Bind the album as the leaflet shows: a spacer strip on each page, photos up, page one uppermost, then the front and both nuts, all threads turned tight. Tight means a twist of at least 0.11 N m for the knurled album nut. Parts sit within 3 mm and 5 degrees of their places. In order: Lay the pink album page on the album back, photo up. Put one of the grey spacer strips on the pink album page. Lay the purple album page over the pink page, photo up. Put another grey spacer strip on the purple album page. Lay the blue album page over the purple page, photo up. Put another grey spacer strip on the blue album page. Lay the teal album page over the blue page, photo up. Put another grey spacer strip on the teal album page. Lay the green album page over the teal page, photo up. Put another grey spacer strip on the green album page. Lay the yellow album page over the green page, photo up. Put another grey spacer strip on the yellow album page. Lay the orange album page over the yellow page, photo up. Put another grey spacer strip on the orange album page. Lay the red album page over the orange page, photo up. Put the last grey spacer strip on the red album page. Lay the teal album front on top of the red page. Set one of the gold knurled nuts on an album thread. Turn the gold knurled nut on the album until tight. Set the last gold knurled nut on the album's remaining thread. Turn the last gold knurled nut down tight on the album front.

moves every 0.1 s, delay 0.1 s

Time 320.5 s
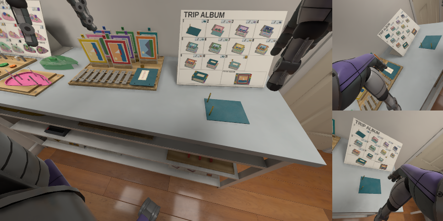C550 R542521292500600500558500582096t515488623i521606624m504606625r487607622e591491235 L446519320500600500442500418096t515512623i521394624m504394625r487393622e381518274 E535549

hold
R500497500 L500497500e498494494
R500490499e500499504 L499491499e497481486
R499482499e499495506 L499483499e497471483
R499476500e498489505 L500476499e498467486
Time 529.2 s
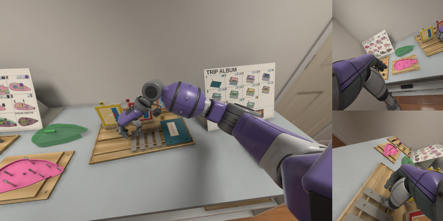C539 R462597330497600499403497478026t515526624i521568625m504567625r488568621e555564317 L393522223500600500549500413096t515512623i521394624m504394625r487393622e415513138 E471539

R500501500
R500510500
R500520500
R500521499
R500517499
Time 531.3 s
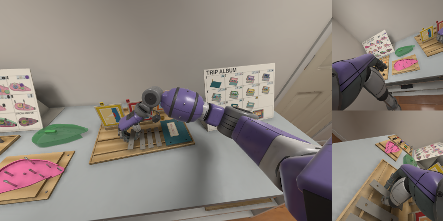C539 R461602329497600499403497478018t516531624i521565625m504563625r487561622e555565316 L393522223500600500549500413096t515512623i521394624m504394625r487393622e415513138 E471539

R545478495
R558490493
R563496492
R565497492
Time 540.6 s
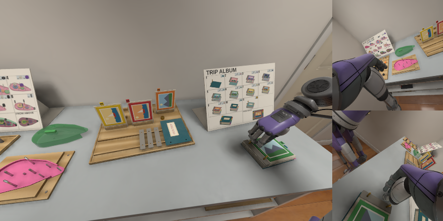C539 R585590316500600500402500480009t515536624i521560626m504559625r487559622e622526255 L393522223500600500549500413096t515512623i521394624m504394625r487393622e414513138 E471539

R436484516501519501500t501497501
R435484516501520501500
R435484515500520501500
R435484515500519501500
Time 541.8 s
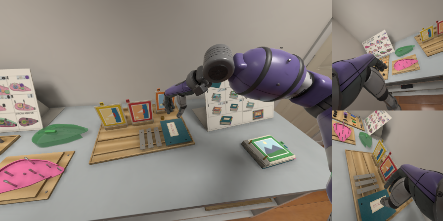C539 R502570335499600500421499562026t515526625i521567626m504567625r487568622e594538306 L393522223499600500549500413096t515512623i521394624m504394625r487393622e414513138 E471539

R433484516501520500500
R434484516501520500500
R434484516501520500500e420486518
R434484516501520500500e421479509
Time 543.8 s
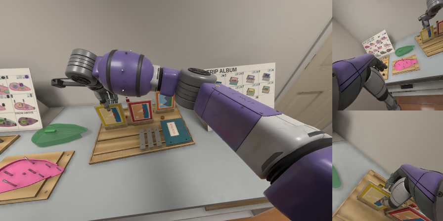C539 R437575351499600502479498598026t515527625i521567626m504567625r487568622e517538320 L393522223500600500549500413096t515512623i521394624m504394625r487393622e414513138 E471539

Ri500494500m500495500r500494500
R500500500t500506500i500494500m500494500r500494500
Rt500506500i500494500m500494500r500494500
Rt500506500i500494500m500495500r500494500
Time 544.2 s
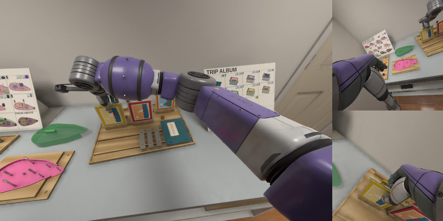C539 R437578351500600502479498598012t515534625i521561626m504562626r487561622e518539320 L393522223500600500549500413096t515512623i521394624m504394625r487393622e414513139 E471539

Rt500506499i500493499m500494499r500494500
Rt500505499i500493499m500494499r500494499
Rt500502499i500499499m500495500r500499499
Rt500508498i499497499m500500499r500498499
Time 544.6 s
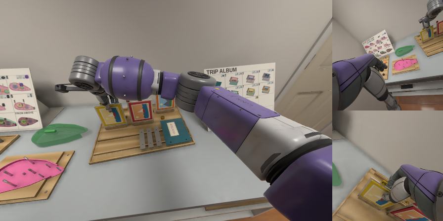C539 R437577351500600502479498598002t515538625i522555626m504555625r487555622e518539320 L393522223500600500549500413096t515512623i521394624m504394625r487393622e414513138 E471539

Rt501515495i499494497m500499498r501497499
Rt502520492i499490496m500497497
Ri499489496m500495498r501496498
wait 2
R500489500
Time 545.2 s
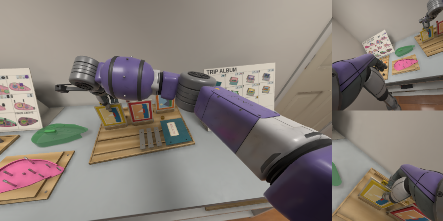C539 R437578351500600502479498598000t515540624i521555626m504555625r488555622e518539320 L393522223500600500549500413096t515512623i521394624m504394625r487393622e414513138 E471539

R501478500499501501500r500497499
R501468500496504503500
R503465501492508505500
R513462500487513509500e508483503
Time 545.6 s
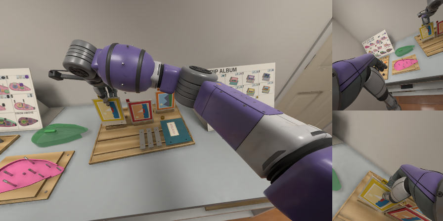C539 R437568351496600498483501599000t516540624i521555626m504555625r487554622e517536320 L393522223500600500549500413096t515512623i521394624m504394625r487393622e414513139 E471539

R526463498484516511500
R545478495486515510500
R559497492488512508500
R566506491490511507500e567510508
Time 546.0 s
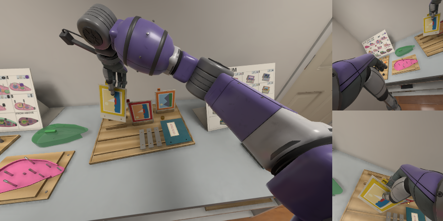C539 R451556348479596481503520598000t516540624i521555626m504555625r487554622e527532323 L393522223500600500549500413096t515512623i521394624m504394625r487393622e414513139 E471539

R568507490490511507500e574507501
R567507490489510507500e570509494
R567507490489510507500e569510487
R568508490489510506500e570508480
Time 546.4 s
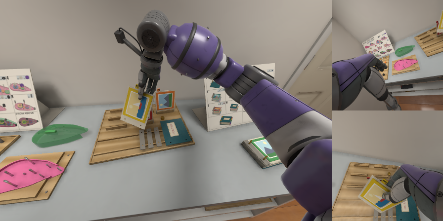C539 R479558344465589471515535592000t516540624i521555626m504555625r487554622e556537323 L393522223500600500549500413096t515512623i521394624m504394625r487393622e414513138 E471539

R567507489489509506500t500518493i499488495
R567508489488509507500
R567507489489510507500
R567507489489510507500
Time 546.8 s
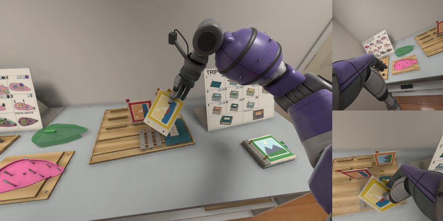C539 R507561339451579464523551583000t515540624i521555626m504555625r487554622e586539312 L393522223500600500549500413096t515512623i521394624m504394625r487393622e414513138 E471539

R567507489489510507500
R567507489490510507500
R567507489490510507500
R566507490490510507500e523473445
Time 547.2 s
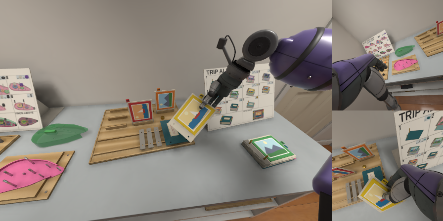C539 R535563334437568462528566570000t515540624i521555626m504555625r487554622e611528286 L393522223500600500549500413096t515512623i521394624m504394625r487393622e414513139 E471539

R567507490489511507500
R566507489490510507500
R565508489490510506500
R565507489490510506500
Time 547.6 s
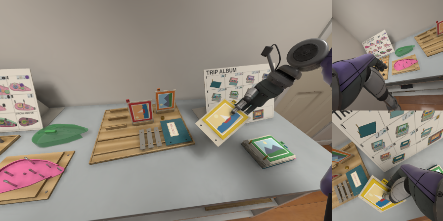C539 R563566330424554464530579554000t515540624i521555626m504555625r487554622e619518264 L393522223500600500549500413096t515512623i521394624m504394625r487393622e414513138 E471539

R566507488489510507500e503500483
R567507488489510507500e502504490
R565508489490510506500
R563510489490509506500
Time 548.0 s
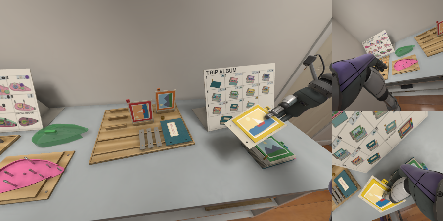C539 R592568325413540469528589536000t515540624i521555626m504555625r487554622e620517256 L393522223500600500549500413096t515512623i521394624m504394625r487393622e414513138 E471539

R560515489490509506500
R548528491492507505500
R535540494494505503500
R517537497497502501500
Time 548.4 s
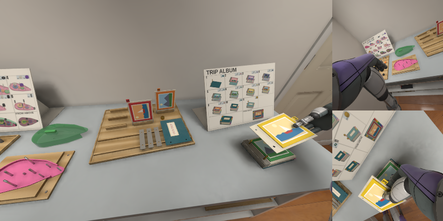C539 R615577321407528476523595522000t515540624i521555626m504555625r487554622e620522262 L393522223500600500549500413096t515512623i521394624m504394625r487393622e414513139 E471539

R505528499
R500515500
hold
hold
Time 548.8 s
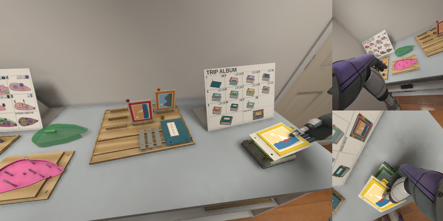C539 R618587321407527477523595520000t515540624i521555626m504555625r487554622e619526267 L393522223500600500549500413096t515512623i521394624m504394625r487393622e414513139 E471539

hold
R499500501499501498500
R499501502498502496500
R499501502497503495500
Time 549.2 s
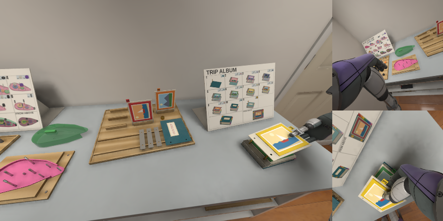C539 R618587321407529477525595519000t515540624i521555626m504555625r487554622e619526267 L393522223500600500549500413096t515512623i521394624m504394625r487393622e414513138 E471539

R499501501497503496500
R500502501
R500504500
R500505500t500517494i499487495r500499500
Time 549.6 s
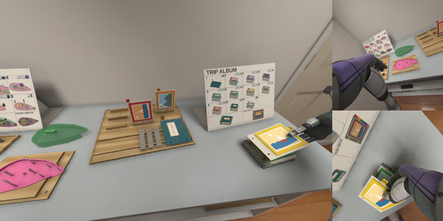C539 R618588321408532479530594515000t515540624i521555626m504555625r487554622e620525266 L393522223500600500549500413096t515512623i521394624m504394625r487393622e414513139 E471539

R500504500
R500504500500500499500
R500504500
R500504500
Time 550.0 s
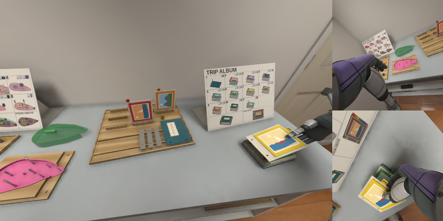C539 R618590321408533479530594515000t515540625i521555626m504555625r487554622e619525266 L393522223500600500549500413096t515512623i521394624m504394625r487393622e414513139 E471539

R499505500
hold
hold
hold
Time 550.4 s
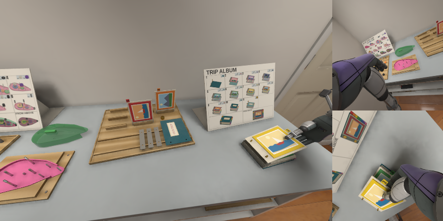C539 R618592321408533479531594515000t515540625i521555626m504555625r487554622e619526267 L393522223500600500549500413096t515512623i521394624m504394625r487393622e414513139 E471539

hold
R500500501496500500500t500509497i500493498m500498499r500499500
R499501501492500499500t501500500i500499500m500499500r500499500
R498501501495500494500t500499500i500501500m500501500r500501500
R498500500500500490500t500499500i500502500m500502500r500502500
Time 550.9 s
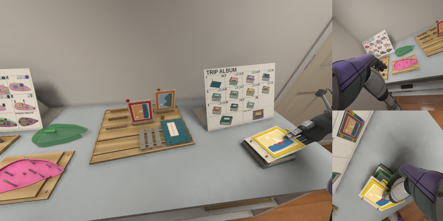C539 R618592322408533477532594508002t516538625i521556626m504555625r487554622e619526269 L393522223500600500549500413096t515512623i521394624m504394625r487393622e414513138 E471539

R498499499503500486500t500499500i500502500m500503500r500503500
R497500499504500483500t500498500i500503500m500503500r500504500
R497501500505500481500t500492499i500507499m500508500r500509500
R498502500505500480500t500487499i500512499m500513500r501508499e500483480
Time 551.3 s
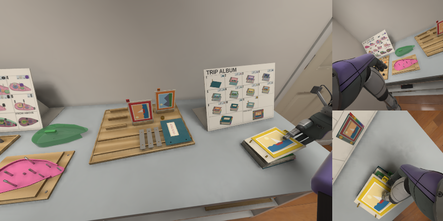C539 R617593322418554479553584513007t515536625i521559626m504559625r487558622e620520263 L393522223500600500549500413096t515512623i521394624m504394625r487393622e414513139 E471539

R499503499505500480500t500484499i500515499m500515500r501511499
R500504500506500480500i500510500r500510500
R504507501505500480500i500505500r500509500
R508510502505501481500m500501500
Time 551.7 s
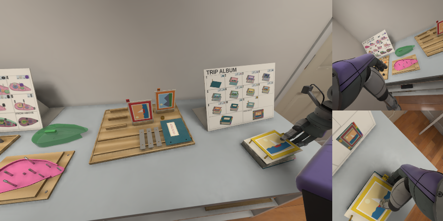C539 R618595322439577484575563519038t515521624i521574625m504574625r488571622e619512256 L393522223500600500549500413096t515512623i521394624m504394625r487393622e414513139 E471539

R512510503505500481500
R515506504504500482500
R514502504504500483500
R513499503504500484500
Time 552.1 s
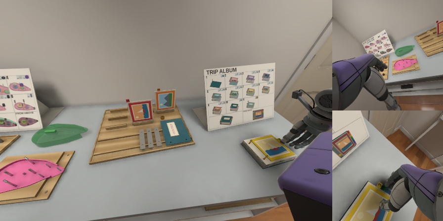C539 R624599323462592490589539522040t515519624i521574625m504575625r488575621e617507257 L393522223500600500549500413096t515512623i521394624m504394625r487393622e414513139 E471539

R509491502504500486500
R505482501503500489500t500503500i500497500m500497500r500497500
R500476501502499493500t500505500i500495500m500495500r500495500e498491491
R493474502501496498500m500495500
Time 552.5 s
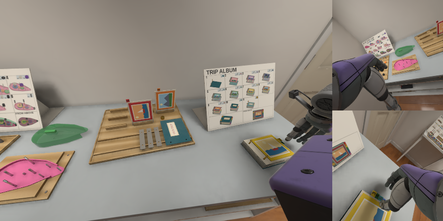C539 R628594324481598495595520524037t515521624i521573625m504573625r488573621e615502257 L393522223500600500549500413096t515512623i521394624m504394625r487393622e414513139 E471539

R477479505501489499500t500503500i500496500m500495500r500496500
R460487508502481499500t500503500m500497500
R447494511503474498500i500498500m500499500
R440499513503471498500t499500500
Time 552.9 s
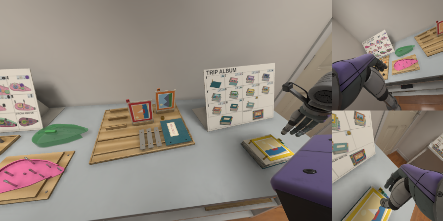C539 R616587327485599494588516544028t516525624i521568625m504567625r488569621e614499254 L393522223500600500549500413096t515512623i521394624m504394625r487393622e414513138 E471539

R436501513503469499500t500501500i500499500m500499500
R435501513503469499500t500507499i500495499m500497499e503512514
R437501513503470498500t500501500i500499500m500499500
R436501513504469498500i500501500m500501500
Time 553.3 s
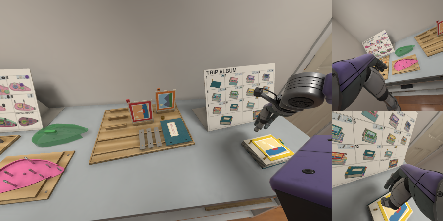C539 R588586333491599493560511579021t515529624i521565625m504566625r488568621e615501258 L393522223500600500549500413096t515512623i521394624m504394625r487393622e414513139 E471539

R437501512504469499500
R436501512504469499500
R436501510503469499500
R436501508503468500500
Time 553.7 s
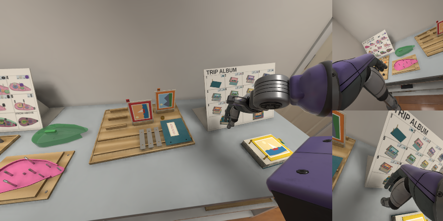C539 R561587338497600496518505598025t515527624i521567625m504567625r488568621e615509270 L393522223500600500549500413096t515512623i521394624m504394625r487393622e414513139 E471539

R436501505503467500500
R437501503503468500500
R437501501502468500500
R438501499502468501500
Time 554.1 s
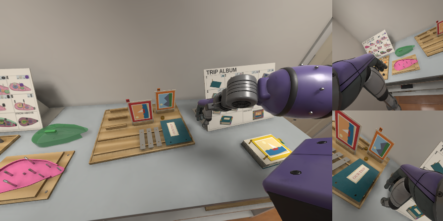C539 R533587340499600499470501595025t515527624i521567625m504567625r488568621e612525285 L393522223500600500549500413096t515512623i521394624m504394625r487393622e414513139 E471539

R439501496501468501500e473546532
R439501494501468501500e466542532
R440501492501468501500e462536530
R440501490501468501500
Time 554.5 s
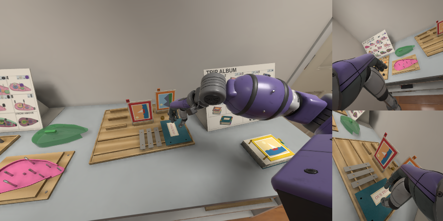C539 R507588338499600499429500570025t515527624i521567625m504567625r488568621e599546300 L393522223500600500549500413096t515512623i521394624m504394625r487393622e414513138 E471539

R441500490501468501500
R441501490501468501500
R448505491501468501500
R460509493501469501500
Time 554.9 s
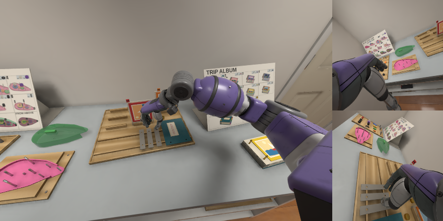C539 R481588333498600500404498529025t515527624i521567625m504567625r488568621e578558312 L393522223500600500549500413096t515512623i521394624m504394625r487393622e414513139 E471539

R475515496500470502500
R486518498500473502500
R494516499501480501500
R498511500501487500500
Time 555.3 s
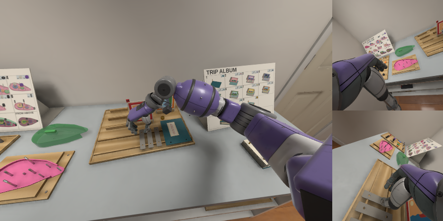C539 R471594332497600499401497486025t515527624i521567625m504567625r488568621e565563315 L393522223500600500549500413096t515512623i521394624m504394625r487393622e414513138 E471539

R500506500500493500500
hold
hold
hold
R501511501501501500500
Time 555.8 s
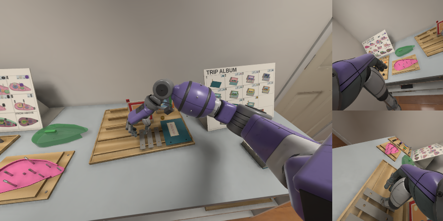C539 R471597331497600499403497477025t515527624i521567625m504567625r488568621e562564316 L393522223500600500549500413096t515512623i521394624m504394625r487393622e414513139 E471539

R501521501
R501522500
R500517499500500499500
R499510499
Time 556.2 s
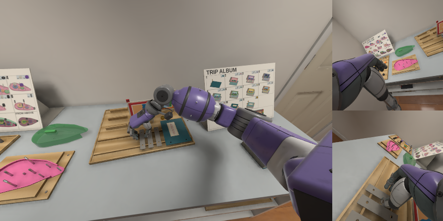C539 R471603332497600499402497478025t515527624i521567625m504567625r488568621e563567314 L393522223500600500549500413096t515512623i521394624m504394625r487393622e414513138 E471539

R497506500t500501500i500498500m500498500r500498500
R498503500t500504500i500496500m500496500r500495500
Rm500496500
Ri500496500m500495500r500495500
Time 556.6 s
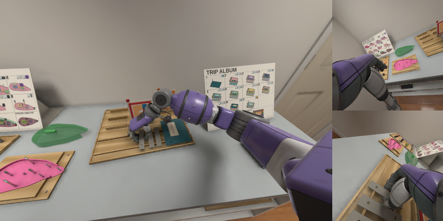C539 R470607332498600500402498478022t515528624i521565625m504566625r488566621e562568314 L393522223500600500549500413096t515512623i521394624m504394625r487393622e414513139 E471539

Rt500498500i500501500m500495500r500495500
Rt500502500i500499500m501500500
Rt501508498i500497499m500501499
hold
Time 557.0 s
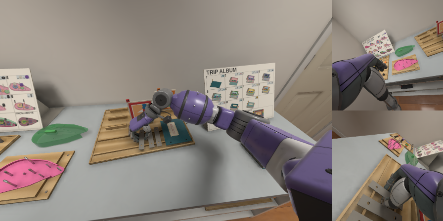C539 R470607332498600500402498478021t515527624i521564625m504562626r488560622e562568314 L393522223500600500549500413096t515512623i521394624m504394625r487393622e414513139 E471539

Rt500508498i500495499m500498499
Rt500506499
hold
Rm500499500
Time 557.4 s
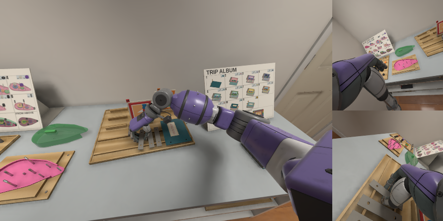C539 R470607332498600500402498478019t516530624i521564626m504563625r488560622e562568314 L393522223500600500549500413096t515512623i521394624m504394625r487393622e414513139 E471539

hold
R499498500
R499488500e501492503
R502476500
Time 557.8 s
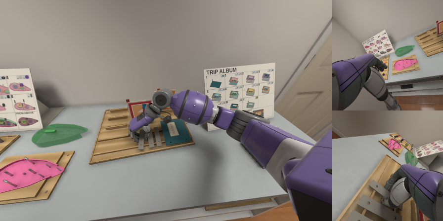C539 R470606332498600500402498478019t516529624i521563626m504563625r488560622e562568314 L393522223500600500549500413096t515512623i521394624m504394625r487393622e414513139 E471539

R517470498
R533471495
R549481493500499501500
R561491491
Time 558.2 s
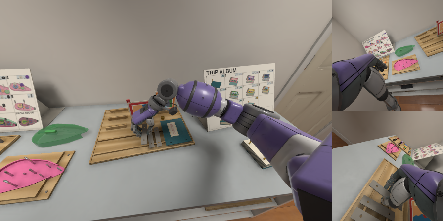C539 R477595331497600500402498478019t516529624i521563626m504563625r488560622e569562314 L393523223500600500549500413096t515512623i521394624m504394625r487393622e414513138 E471539

R565496490
R565496490
R565496491
R566496491t499507498
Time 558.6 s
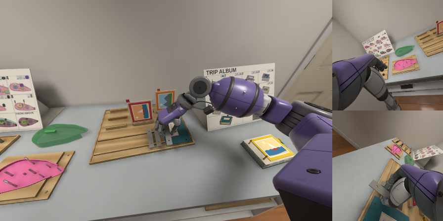C539 R504592327496600500403496477019t516529624i521563626m504563625r488560622e594552303 L393522223500600500549500413096t515512623i521394624m504394625r487393622e414513138 E471539

R564496490
R566496490e527433459
R564497491499499500500
R567496492
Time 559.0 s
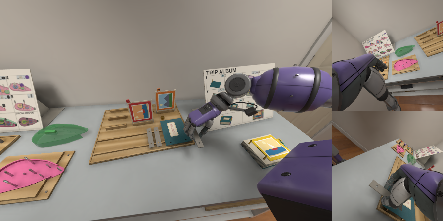C539 R532590322497600500403497477019t515530624i521563626m504563625r488560622e611526286 L393522223500600500549500413096t515512623i521394624m504394625r487393622e414513139 E471539

R566496491
R566496490
R566497490
R563498491
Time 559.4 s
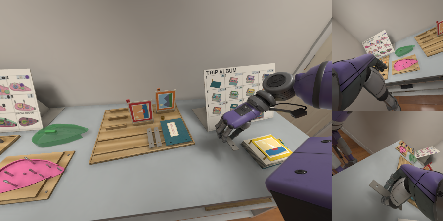C539 R561588319496600500403496477019t515530624i521563626m504563625r488560622e615509269 L393522223500600500549500413096t515512623i521394624m504394625r487393622e414513139 E471539

R561504492
R552511492499499499500
R532518495
R513521499
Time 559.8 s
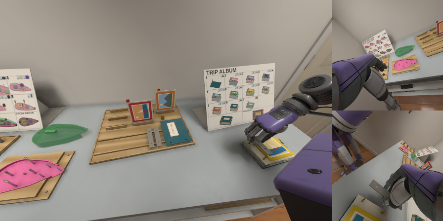C539 R586589315495600500403495477019t515530624i521563626m504563625r488560622e617507261 L393522223500600500549500413096t515512623i521394624m504394625r487393622e414513139 E471539

R503514500
R500505500
hold
hold
